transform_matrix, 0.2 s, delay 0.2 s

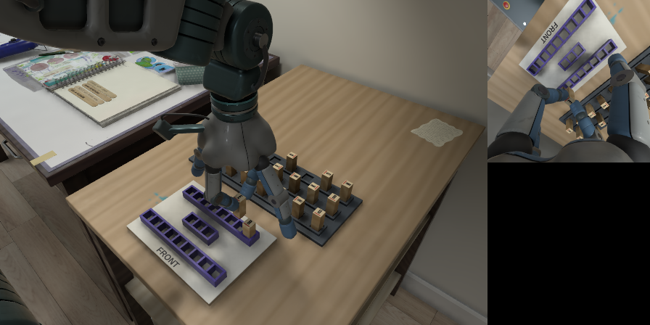R 506 -121 98, 0 0 -100, 100 1 0, 11, tips 0 -14 156, 99 0 155, 0 16 157, -99 0 155. Base. Camera 236 -398 499, 54 53 -65, 68 -73 -3
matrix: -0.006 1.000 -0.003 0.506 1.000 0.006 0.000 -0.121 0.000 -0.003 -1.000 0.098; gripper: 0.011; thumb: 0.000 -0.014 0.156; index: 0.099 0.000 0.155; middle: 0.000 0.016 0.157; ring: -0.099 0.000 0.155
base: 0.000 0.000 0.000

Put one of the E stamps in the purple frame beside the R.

matrix: -0.002 1.000 -0.004 0.506 1.000 0.002 0.000 -0.121 0.000 -0.004 -1.000 0.082; gripper: 0.000; thumb: 0.000 -0.006 0.152; index: 0.098 0.000 0.155; middle: 0.000 0.002 0.149; ring: -0.098 0.000 0.156
